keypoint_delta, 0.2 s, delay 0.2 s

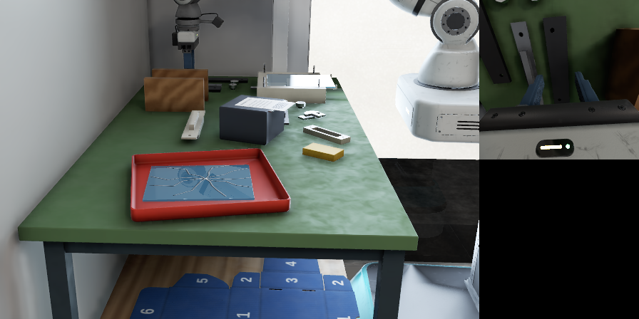R -144 348 1684, 1 100 0, -5 0 -100, 51. Base. Camera 402, 0 34 94, 100 0 0

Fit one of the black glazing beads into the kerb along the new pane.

R500511500 B500500500
